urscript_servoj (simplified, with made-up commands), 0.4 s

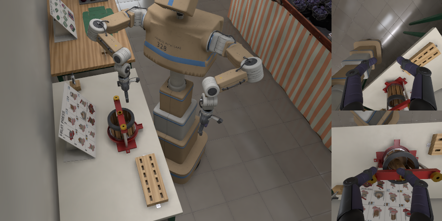R joints 103 17 -112 105 -70 8 136, 359 -157 274, -1 0 -100, 76 65 -1, 46, tips 0 -31 146, 0 31 146. L joints 116 46 -124 106 -71 13 -33, 378 348 311, 0 0 -100, 100 0 0, 46, tips 0 32 145, 0 -31 146. Torso joints 660. Base. Camera 1259 594 1537, -56 -30 -77, -49 87 1
right: servoj([1.7897, 0.2956, -1.9476, 1.8285, -1.2214, 0.1309, 2.3726])
right: rq_move(162)
right: set_thumb([0.000, -0.031, 0.146])
right: set_index([0.000, 0.031, 0.146])
left: servoj([2.0175, 0.8091, -2.1558, 1.8568, -1.2419, 0.2208, -0.5758])
left: rq_move(161)
left: set_thumb([0.000, 0.032, 0.145])
left: set_index([0.000, -0.031, 0.146])
set_torso([0.660])
set_base([0.000, 0.000, 0.0000])

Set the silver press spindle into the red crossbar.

right: servoj([1.8046, 0.3915, -1.9714, 1.9010, -1.2160, 0.1131, 2.2450])
right: set_index([0.000, 0.032, 0.146])
left: servoj([2.0173, 0.8079, -2.1554, 1.8578, -1.2422, 0.2210, -0.5739])
left: set_index([0.000, -0.032, 0.146])
set_base([0.000, 0.000, 0.0004])
